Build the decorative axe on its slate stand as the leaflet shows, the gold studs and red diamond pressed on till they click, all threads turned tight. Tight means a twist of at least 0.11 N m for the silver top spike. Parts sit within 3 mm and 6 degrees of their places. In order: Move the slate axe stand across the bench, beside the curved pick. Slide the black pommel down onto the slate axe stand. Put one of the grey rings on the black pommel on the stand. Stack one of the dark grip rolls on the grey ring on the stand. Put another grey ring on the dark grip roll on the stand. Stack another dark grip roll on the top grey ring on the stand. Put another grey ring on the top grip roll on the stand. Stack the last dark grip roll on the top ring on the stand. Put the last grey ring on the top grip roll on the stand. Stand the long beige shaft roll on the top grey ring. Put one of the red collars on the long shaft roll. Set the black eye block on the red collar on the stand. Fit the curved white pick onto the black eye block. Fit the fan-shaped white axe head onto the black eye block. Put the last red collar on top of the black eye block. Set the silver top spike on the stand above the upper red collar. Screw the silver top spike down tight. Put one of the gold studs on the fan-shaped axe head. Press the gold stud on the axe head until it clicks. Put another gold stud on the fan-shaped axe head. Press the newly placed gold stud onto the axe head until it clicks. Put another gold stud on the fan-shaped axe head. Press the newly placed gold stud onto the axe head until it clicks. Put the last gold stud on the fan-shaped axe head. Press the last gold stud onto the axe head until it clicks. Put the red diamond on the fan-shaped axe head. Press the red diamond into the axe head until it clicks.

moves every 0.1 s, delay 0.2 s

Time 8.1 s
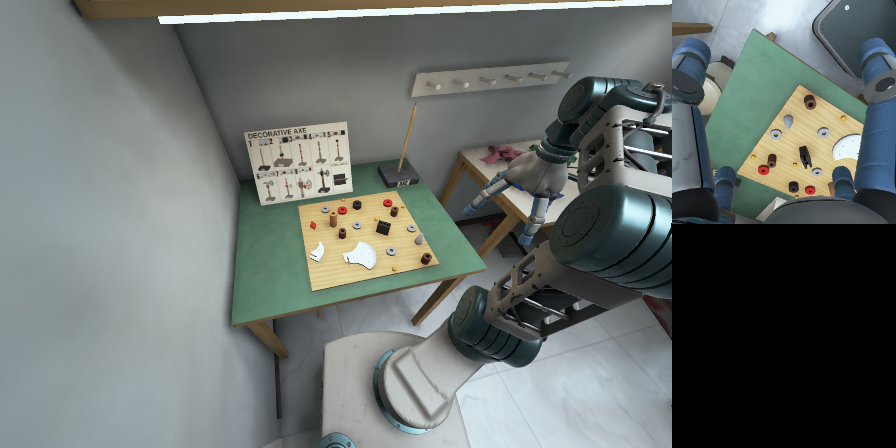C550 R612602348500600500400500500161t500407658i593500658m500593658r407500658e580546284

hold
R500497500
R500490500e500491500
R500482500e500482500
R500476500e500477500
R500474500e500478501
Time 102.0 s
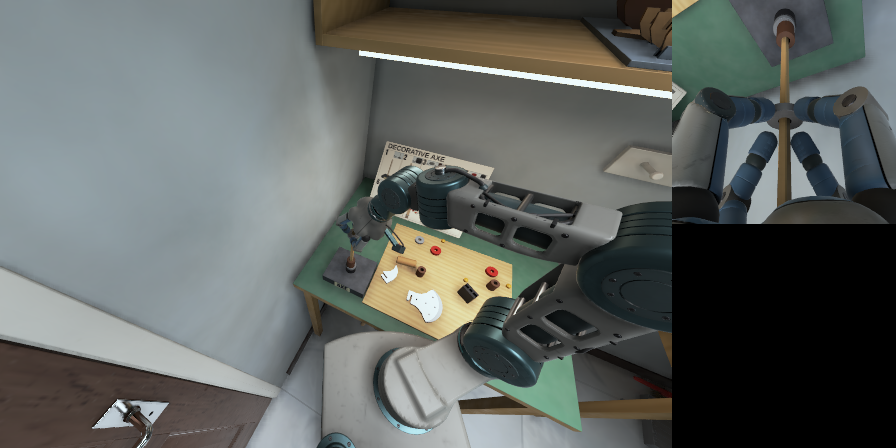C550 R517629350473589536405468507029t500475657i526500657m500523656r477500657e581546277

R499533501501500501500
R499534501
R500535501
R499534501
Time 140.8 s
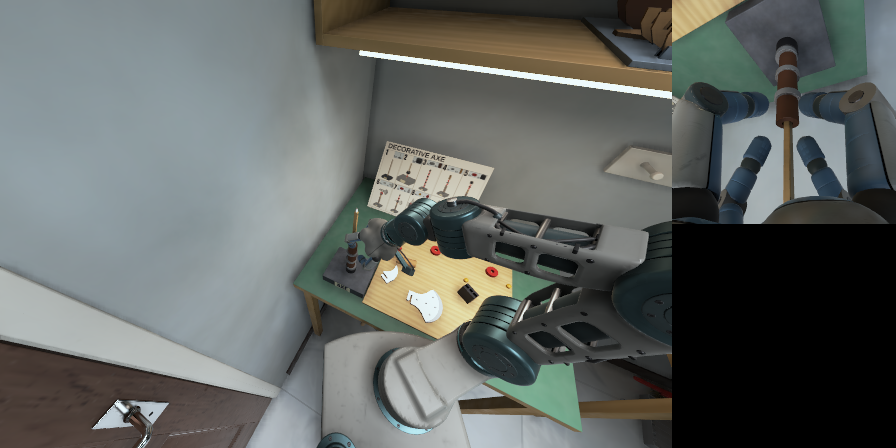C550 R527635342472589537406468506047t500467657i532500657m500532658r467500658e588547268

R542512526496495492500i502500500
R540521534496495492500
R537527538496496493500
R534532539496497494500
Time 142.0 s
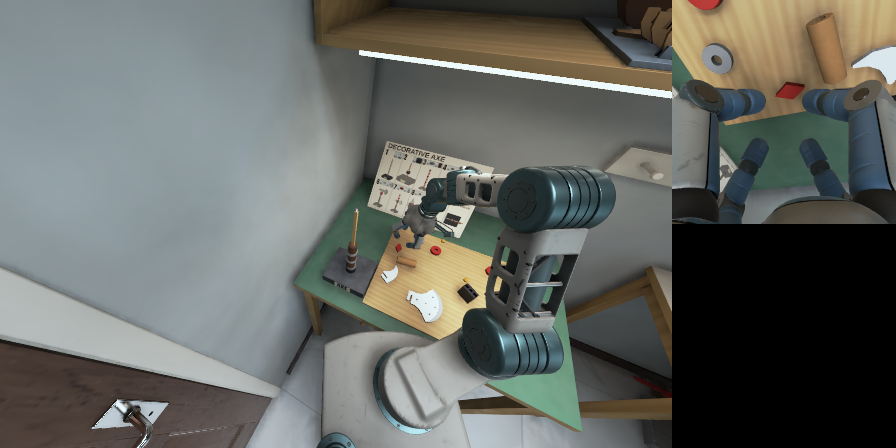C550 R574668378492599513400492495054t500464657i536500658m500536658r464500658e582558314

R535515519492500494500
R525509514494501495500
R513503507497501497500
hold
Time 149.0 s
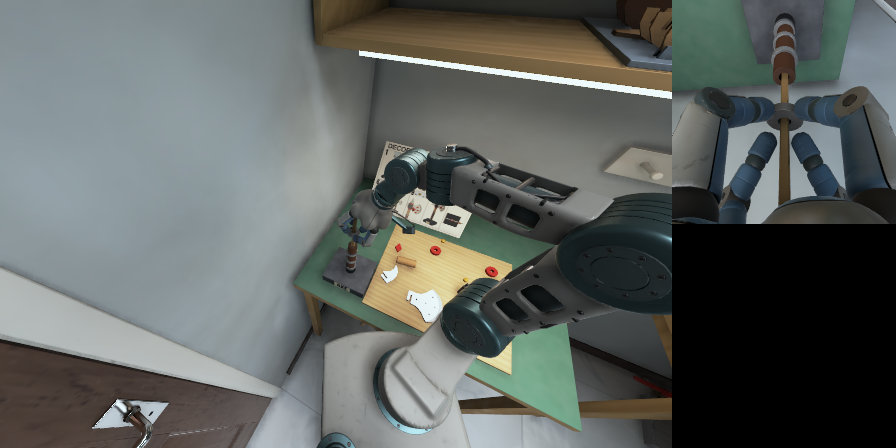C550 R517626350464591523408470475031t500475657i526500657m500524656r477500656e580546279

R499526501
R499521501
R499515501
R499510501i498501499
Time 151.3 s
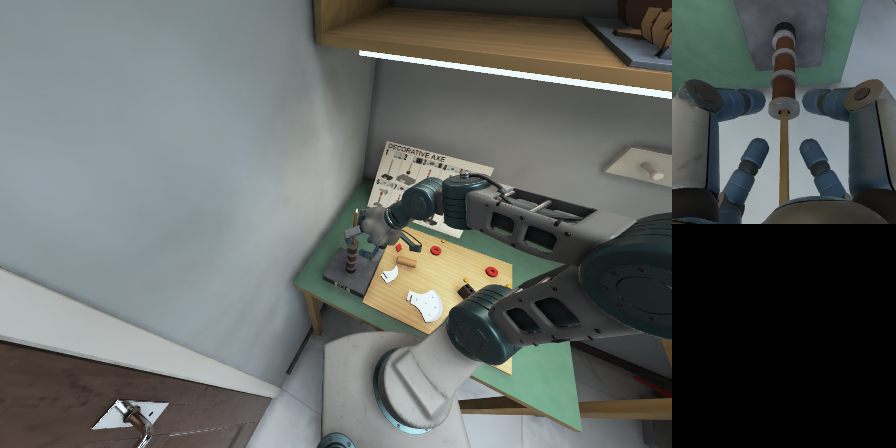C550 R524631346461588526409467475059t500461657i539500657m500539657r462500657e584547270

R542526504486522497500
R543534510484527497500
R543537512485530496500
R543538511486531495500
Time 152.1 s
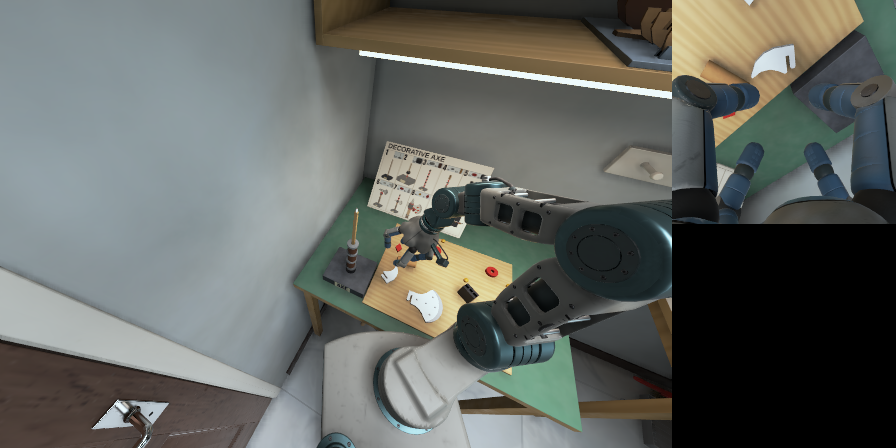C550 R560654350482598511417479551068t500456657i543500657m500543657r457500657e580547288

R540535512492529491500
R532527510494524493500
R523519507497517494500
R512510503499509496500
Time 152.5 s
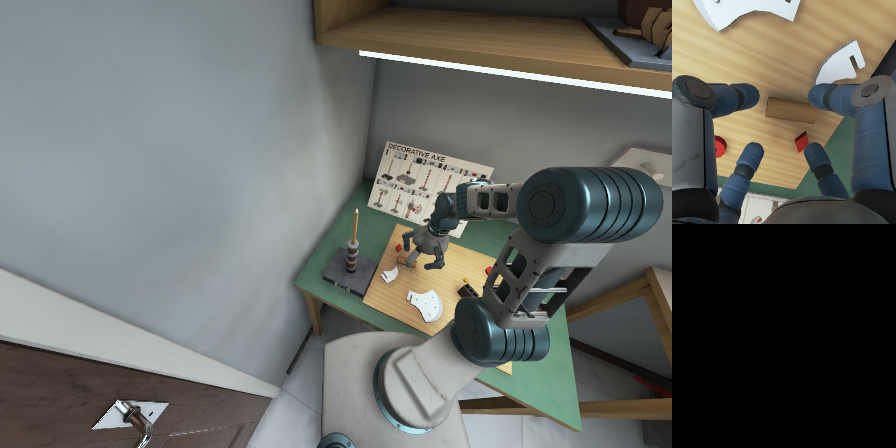C550 R578669354496600501445496583068t500456657i543500657m500543657r457500657e580551305

hold
R500500501
hold
hold
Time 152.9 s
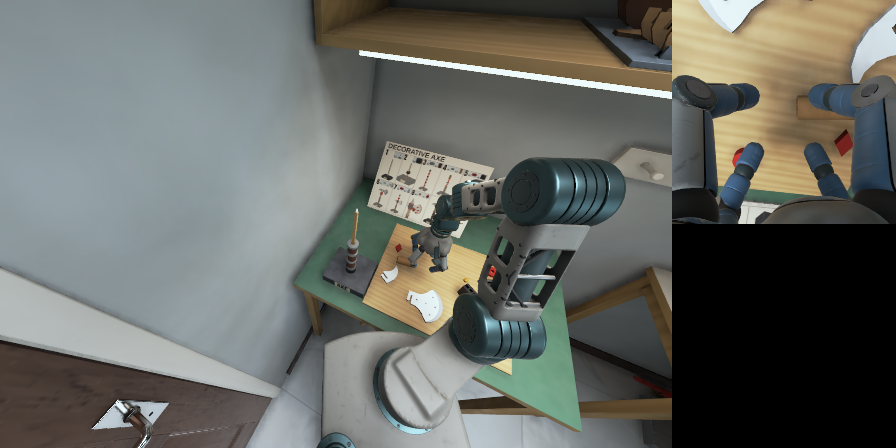C550 R582673355500600500455500589068t500456657i543500657m500543657r457500657e580552309

R500505501
R500512501
R500517501
R500518501
R500517500e502509511
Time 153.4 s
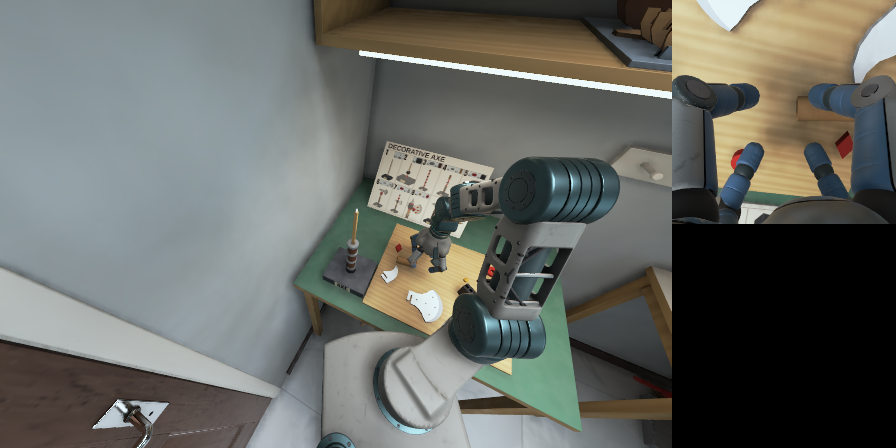C550 R582676355500600500455500589068t500456657i543500657m500543657r457500657e580554312

R500515500e502507508
R500510500
R499506500
hold
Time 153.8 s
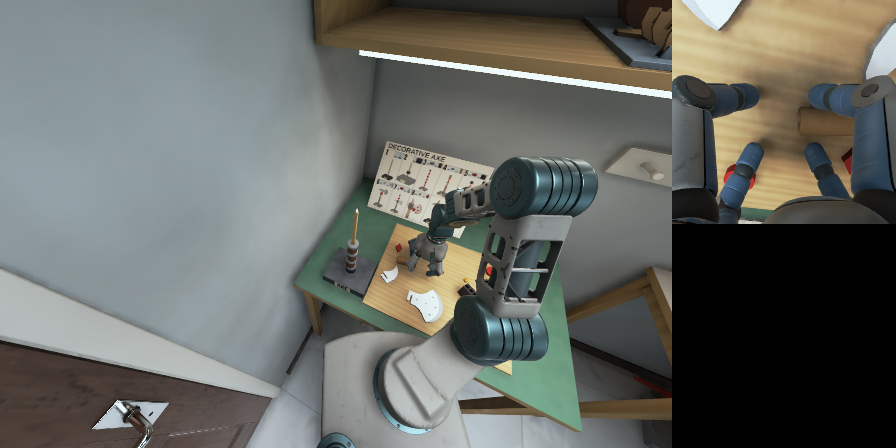C550 R582683355500600500454500589068t500456657i543500657m500543657r457500657e581557317

hold
hold
Rt500512500i488500500m500489500r512500500
hold
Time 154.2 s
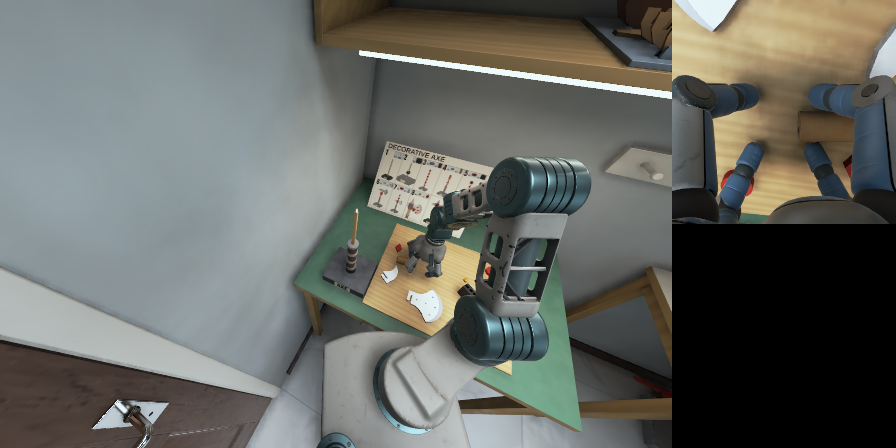C550 R582684355500600500455500589068t500456657i543500657m500543657r457500657e581557317

Rt500512500i488500500m500489500r512500500
Rt500502499i498500499m500498499r503500499
Rt500501499i498500499m500498499r502500499
hold
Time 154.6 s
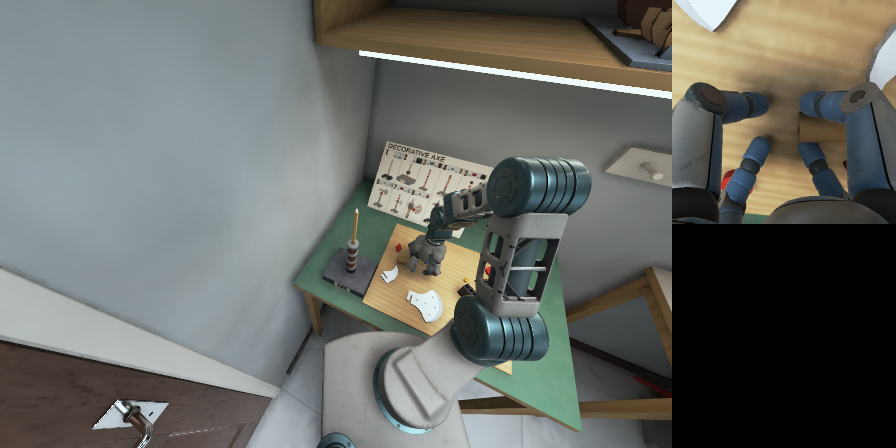C550 R582684355500600500455500589045t500469657i532500657m500533657r468500657e581557317

Rt500502500i497500500m500497500r502500500
hold
Ri498500500m500498500
hold
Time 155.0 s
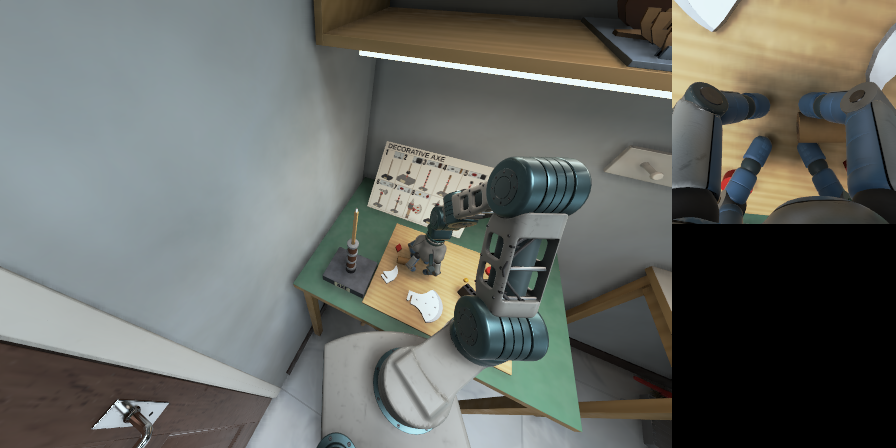C550 R582684355500600500455500589044t500470657i532500657m500533657r470500657e581557317

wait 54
R499498501
R497495501
R495492502
R493490502
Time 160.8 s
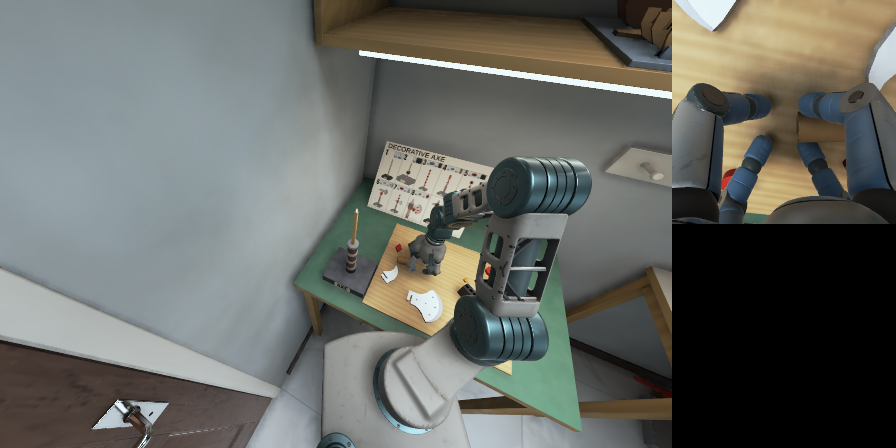C550 R582683356500600500455500589044t500470657i532500657m500532657r470500657e580557317

R492489502500499500500
R492489502
R492489503
R492490503
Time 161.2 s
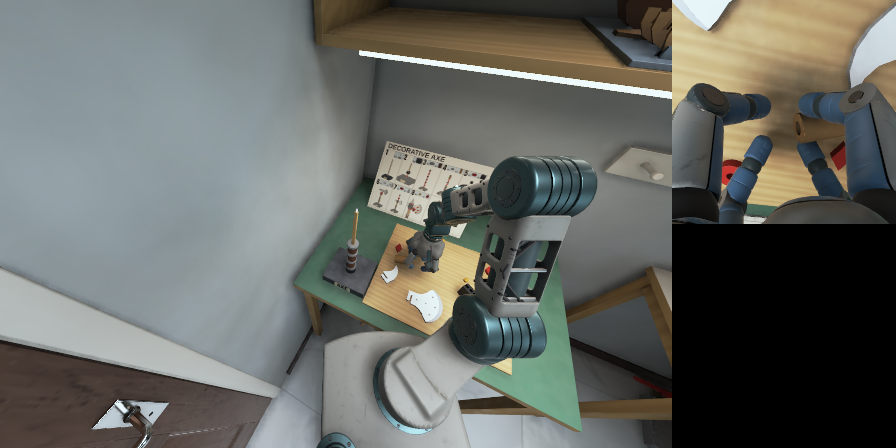C550 R579678356500600500454500589044t500470657i532500657m500532657r470500657e579555314

R492490503
R492490502
R491490503
R491491503
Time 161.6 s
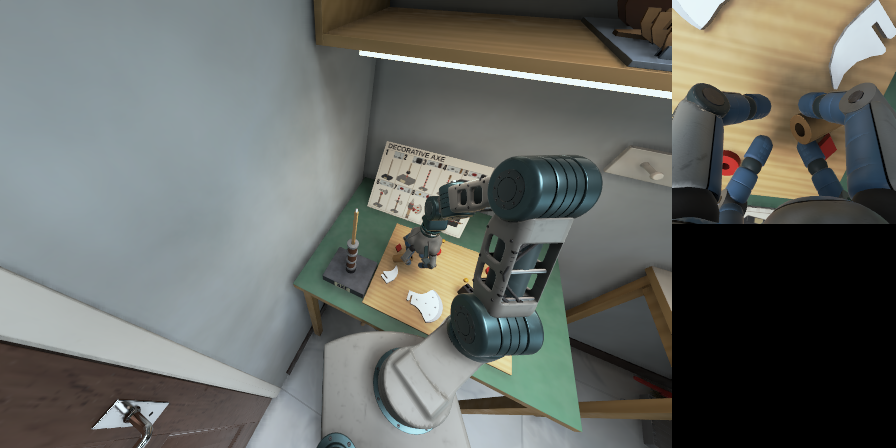C550 R575674358500600500454500589044t500470657i532500657m500532657r470500657e577553312

R490492504
R489493503
R489494503
R489495504
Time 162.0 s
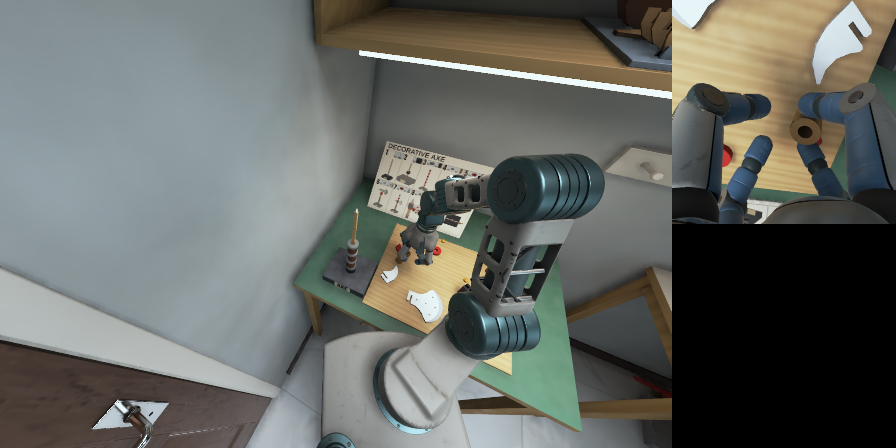C550 R571671359500600500454500589043t500470657i531500657m500532657r470500657e575552311

R488497504
R488498504
R491499503
R494500502
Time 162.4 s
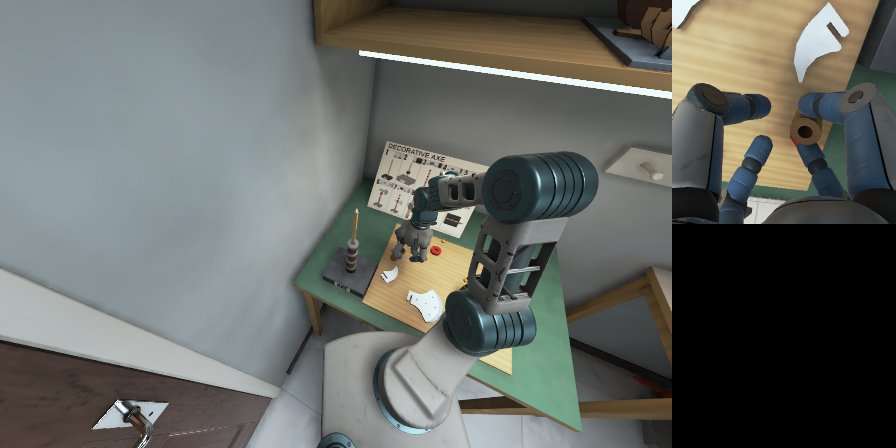C550 R566669361500600500454500589043t500470657i531500657m500532657r470500657e573551311

hold
hold
R500500500
hold
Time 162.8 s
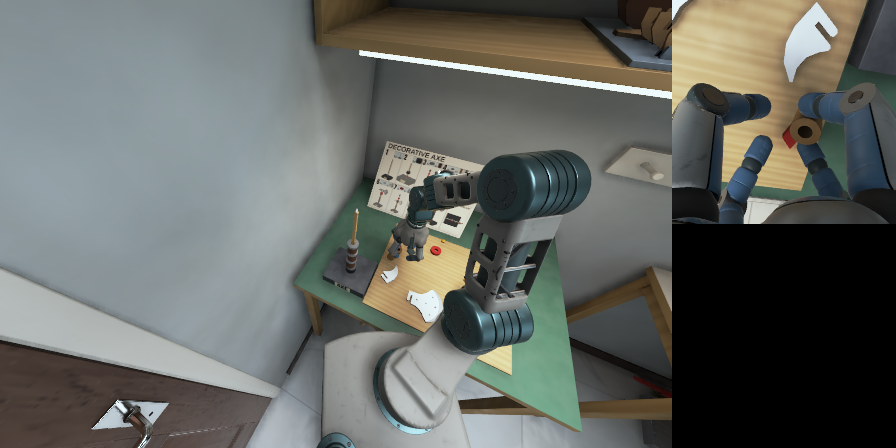C550 R565669361500600500454500589043t500470657i531500657m500532657r470500657e572552312

hold
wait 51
R500501500
R500503500
R499505500
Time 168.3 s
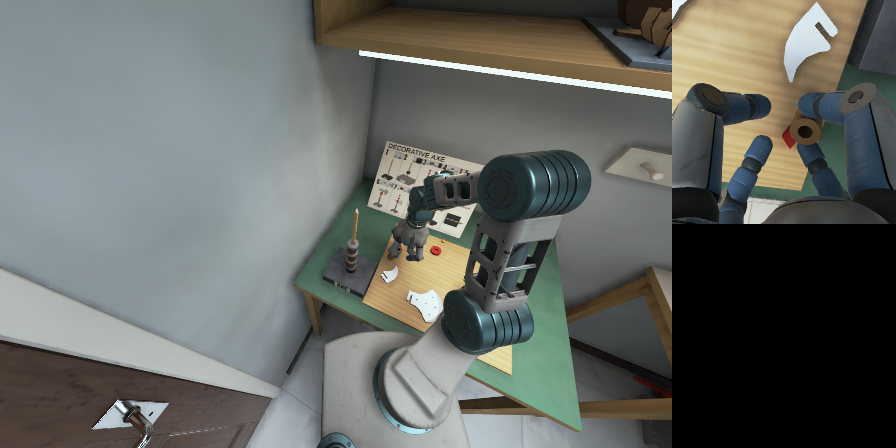C550 R565669361500600500454500589043t500470657i531500657m500532657r470500657e572552312

R499505500
R498504501
R496502501
R494501502
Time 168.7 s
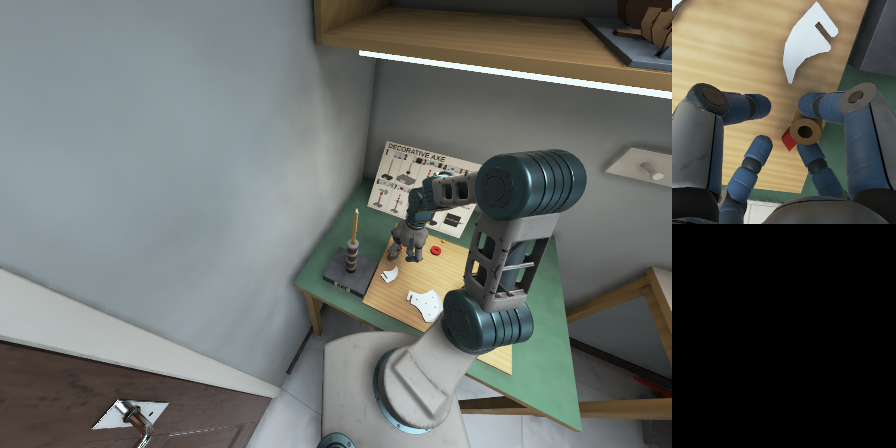C550 R564671361500600500454500589043t500470657i531500657m500532657r470500657e572552314

R494501502
R495501502
R496501501
Rt500496501i502500500m500502500r497500500
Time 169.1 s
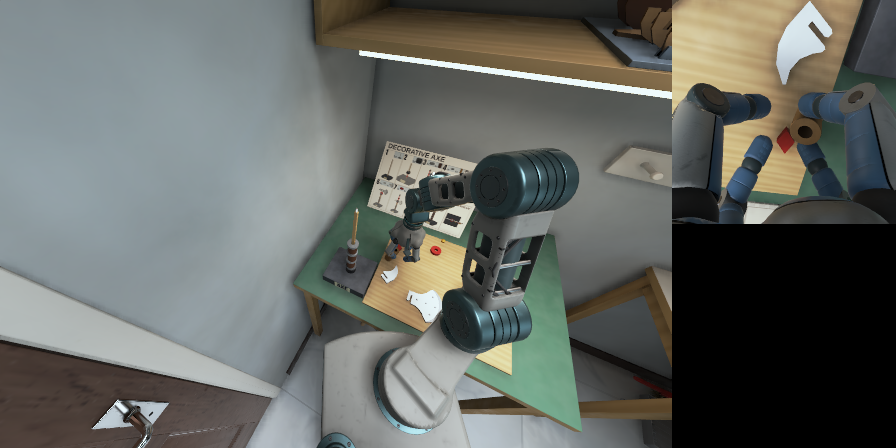C550 R562672362500600500454500589043t500470657i531500657m500532657r470500657e570553315

R499500500t500491500i508500500m500507500r491500500
Rt500487500i512500500m500511500r487500500
Rt500490500
hold
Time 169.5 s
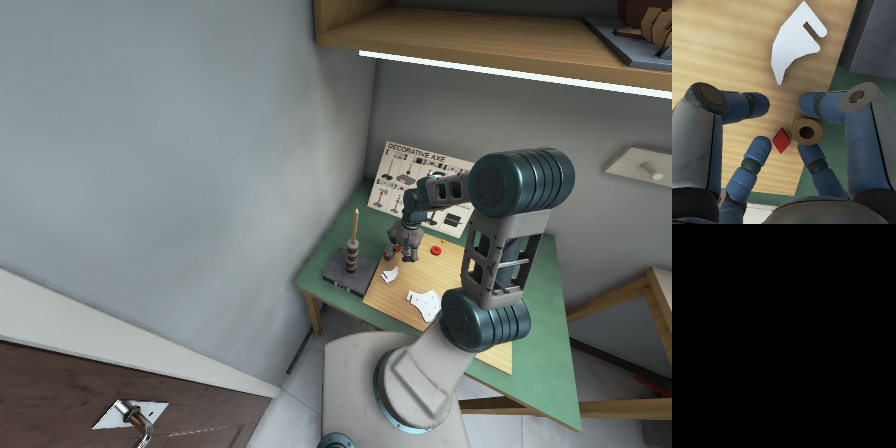C550 R561672362500600500454500589053t500464657i535500657m500536657r465500657e570553315

hold
hold
hold
hold
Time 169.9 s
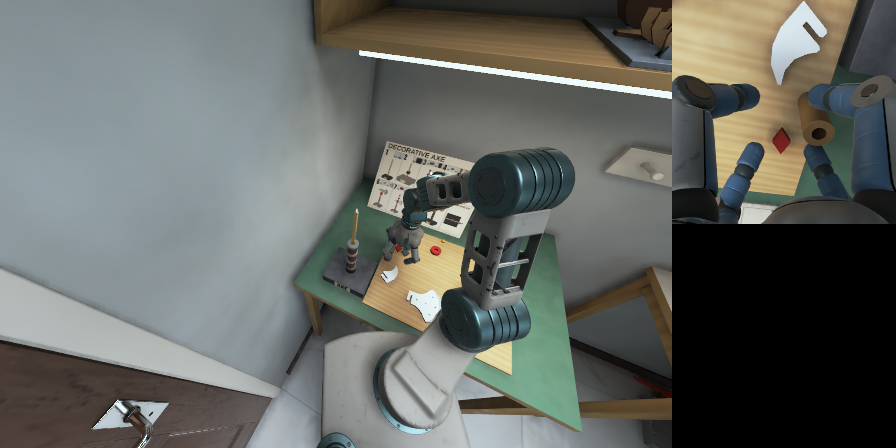C550 R561672362500600500454500589068t500457657i543500657m500543657r457500657e570553315

R500495500
R498489501t500505500i494500500m500495500r505500500
R492482503500498500500t500501500i498500500m500499500r501500500
R486478505500495500500t500504499i493500499m500494499r506500499
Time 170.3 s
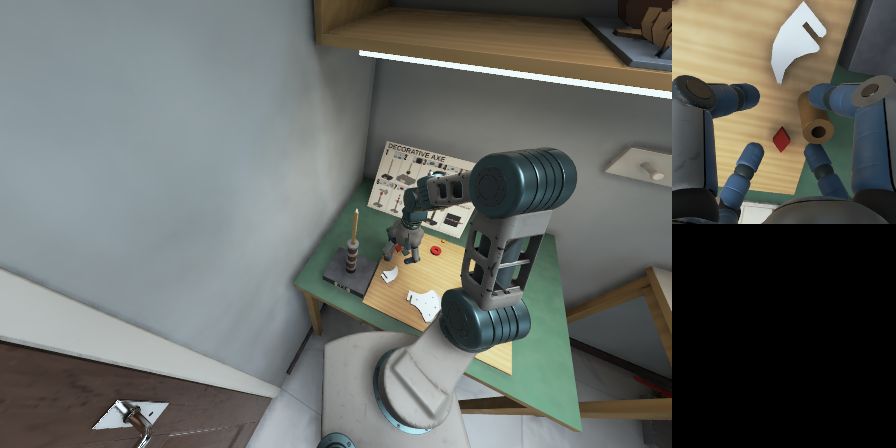C550 R561670362500600500454500589067t500458657i543500657m500543657r457500657e570552314

R483479507500494500500t500504500i495500500m500496500r504500500
R483484507500494500500
R489491505t500503501i496500501m500497501r503500501
Rt500504501i496500501m500496501r503500501
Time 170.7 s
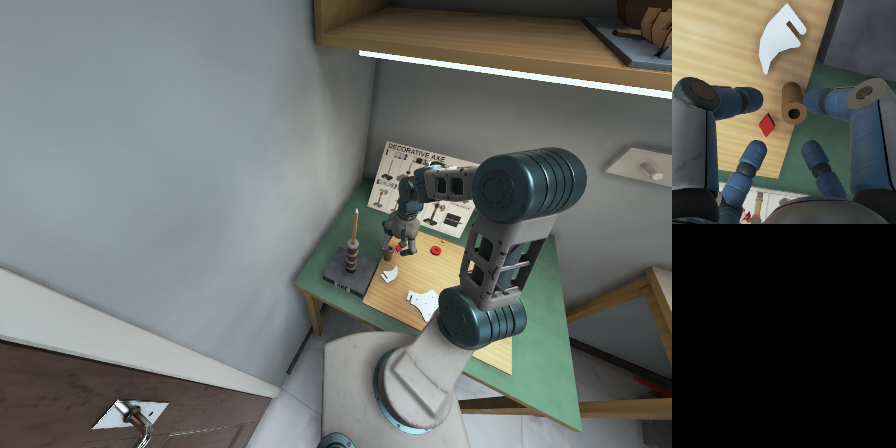C550 R555661365500600500447500585056t500463657i536500657m500538657r463500657e568550311

Rt500504500i497500500m500496500r504500500
Rt500502499m500498499r502500499
Rt500505498i492500497m500493498r507500498
R500504500t500502499i497500499m500497499r502500499
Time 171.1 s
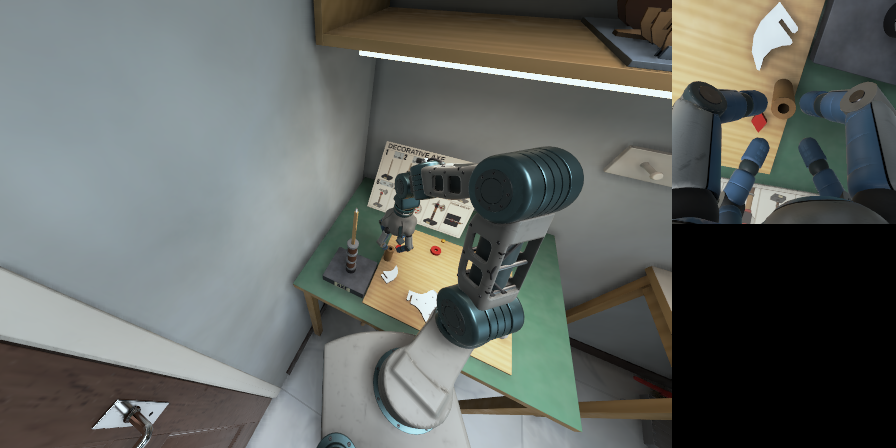C550 R554661365500600500447500585049t500467657i533500658m500534657r466500657e568550311

R501511500t500504499i493500498m500493498r506500498
R501518500t500504499i494500498m500493498r506500498
R500521499499499500500i494500498
R500519499t500497502i506500502m500505502r496500502
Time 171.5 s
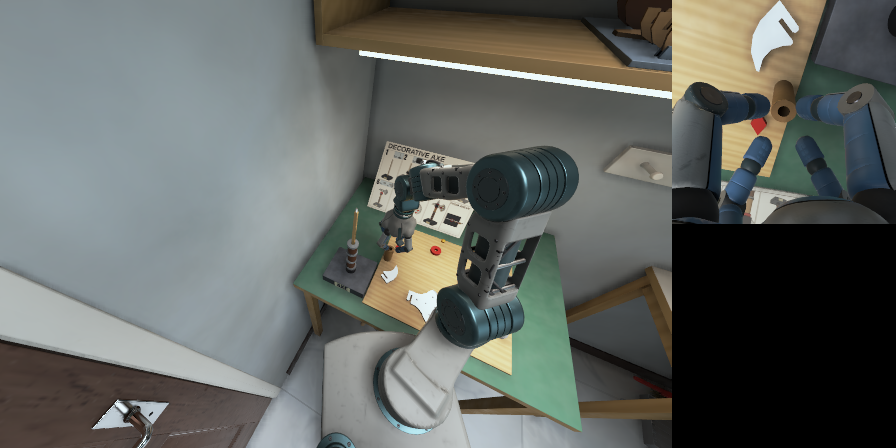C550 R554665365500600500447500585038t500471656i526500655m500528655r471500655e567551313

R500513500500500500500m500507503
R500506500
R500502500
hold
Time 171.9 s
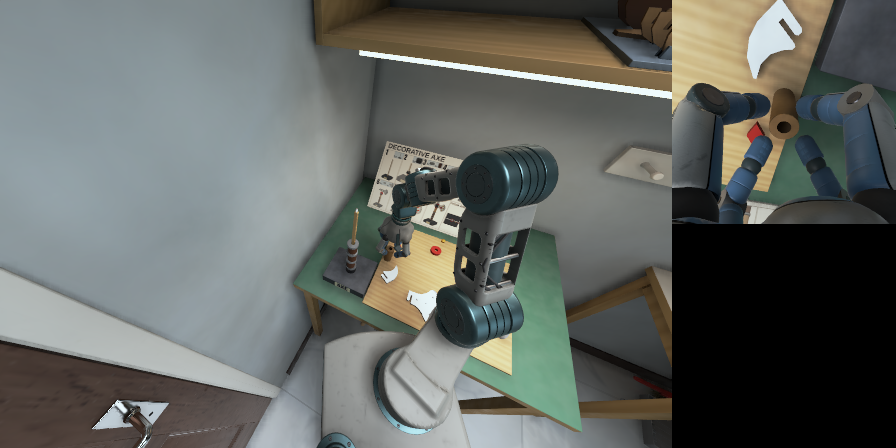C550 R554671365500600499446500584044t500468658i531500657m500531657r469500657e566553317

hold
Rt500513500i488500500m500488500r511500501
hold
Rt500508500i489500500m500489500r512500500
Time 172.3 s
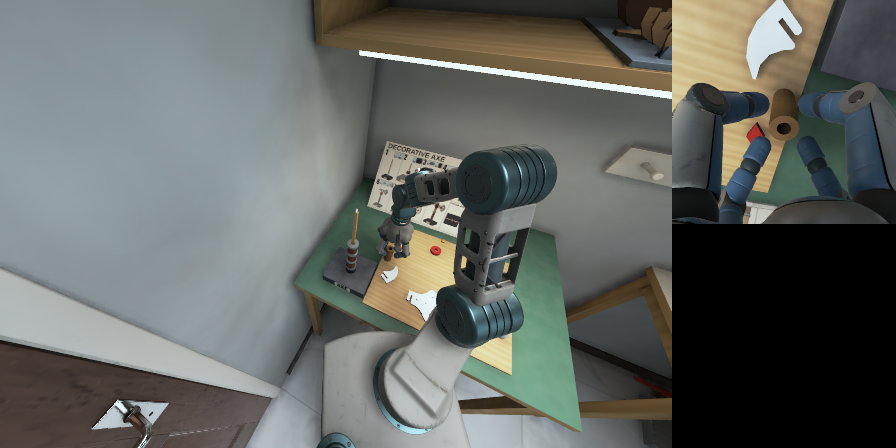C550 R554671365500600500446500584042t500470658i530500658m500531658r469500657e566553318

Rt500504500
Rt500504498i497500498m500495498r503500498
Rt500507496i492500495m500491495r507500496
Rt500506497i494500496m500493496r505500497
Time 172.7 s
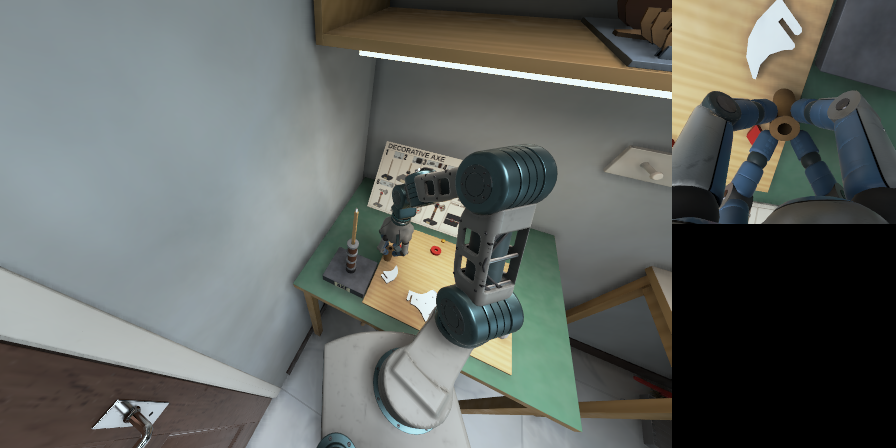C550 R554671365500600500446500584025t500479658i522500658m500523659r478500658e566553318

Rt500504498i495500498r504500498
Ri495500498
hold
hold
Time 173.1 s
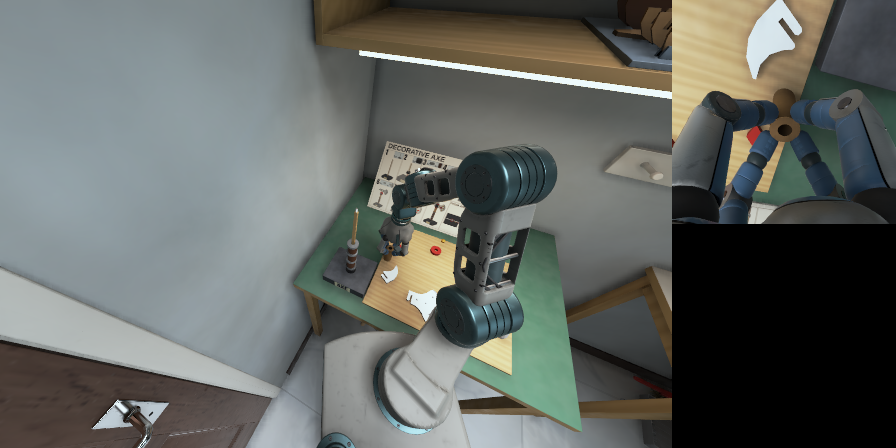C550 R554671365500600500446500584024t500479657i522500657m500523658r478500657e566553318

R500494500
R500487499
R500476497500501500500
R501466493500503500500
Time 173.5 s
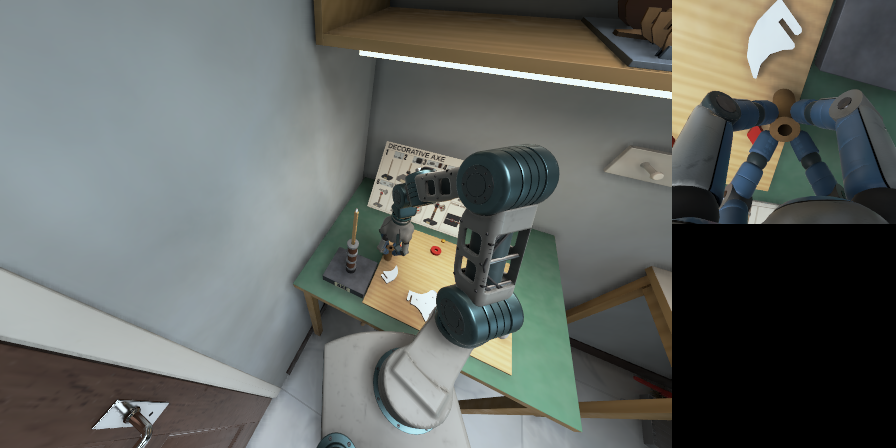C550 R554668365500600500446500584024t500479657i522500657m500522658r478500657e567552316

R500455487500506500500t500505498r505500498
R499447482500508500500i493500497m500492496r506500497
R496443480499510500500t500506498i492500497m500491496r507500497
R493442480499511500500e513496461
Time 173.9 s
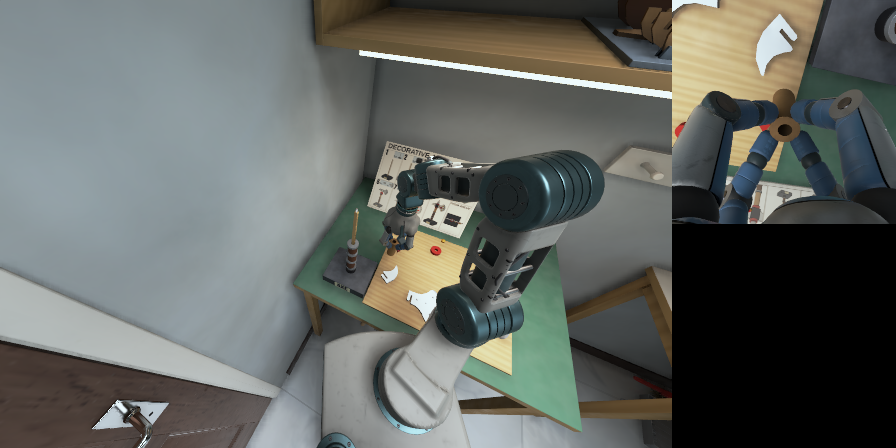C550 R554650360500600501453499588024t500479657i522500657m500522657r478500657e570547301

R490441482499512500500t500506497
R488440484499512500500
R484440488499513500500
R480440491499513500500
